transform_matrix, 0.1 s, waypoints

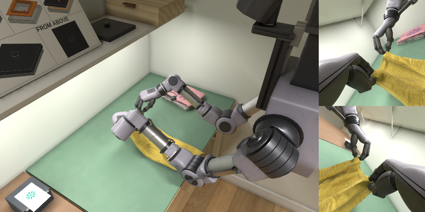R 645 -70 130, 26 27 -93, 63 68 37, 0, tips 16 46 121, 21 58 126, 5 56 125, -11 51 122, -29 52 109. L 646 64 129, 25 -27 -93, -62 69 -37, 0, tips 15 -45 121, 21 -58 125, 5 -55 124, -11 -52 122, -29 -53 109. Base. Camera 59 743 938, 40 -68 -61, -86 -52 1
right matrix: -0.736 0.627 0.255 0.645 0.677 0.684 0.273 -0.070 -0.004 0.373 -0.928 0.130; gripper: 0.000; thumb: 0.016 0.046 0.121; index: 0.021 0.058 0.126; middle: 0.005 0.056 0.125; ring: -0.011 0.051 0.122; little: -0.029 0.052 0.109
left matrix: -0.746 -0.617 0.252 0.646 -0.666 0.693 -0.274 0.064 -0.005 -0.372 -0.928 0.129; gripper: 0.000; thumb: 0.015 -0.045 0.121; index: 0.021 -0.058 0.125; middle: 0.005 -0.055 0.124; ring: -0.011 -0.052 0.122; little: -0.029 -0.053 0.109
base: 0.000 0.000 0.000

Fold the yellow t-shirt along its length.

right matrix: -0.743 0.611 0.274 0.639 0.669 0.679 0.301 -0.071 -0.002 0.407 -0.914 0.135; thumb: 0.019 0.066 0.111; index: 0.020 0.040 0.119; middle: 0.005 0.049 0.122; ring: -0.011 0.052 0.122
left matrix: -0.752 -0.601 0.270 0.639 -0.659 0.688 -0.304 0.064 -0.003 -0.406 -0.914 0.135; thumb: 0.018 -0.064 0.111; index: 0.020 -0.041 0.118; middle: 0.005 -0.049 0.121; ring: -0.011 -0.053 0.122; little: -0.030 -0.054 0.109
